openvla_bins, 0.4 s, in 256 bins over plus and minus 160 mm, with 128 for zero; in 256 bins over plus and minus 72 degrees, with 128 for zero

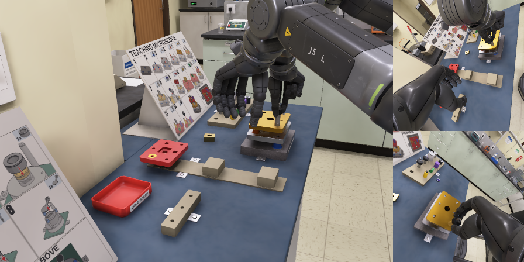R 213 -56 900, 3 92 40, 46 -37 81, 19, tips 16 29 124, 23 63 126, 6 63 125, -10 43 56, -22 41 51. L 95 -31 662, 2 92 40, 39 36 -85, 36, tips 15 -21 124, 21 -72 125, 4 -72 125, -13 -73 121, -27 -75 109. Base. Camera 439, -2 -92 -40

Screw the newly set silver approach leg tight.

128 128 127 127 126 128 48 127 119 130 129 134 129 128 134 130 128 128 128 128 128 128 128 128 128 128 128 128 96 128 128 128 128 128 128 128 128 128 128 128 128 128 128 128 128 128 128
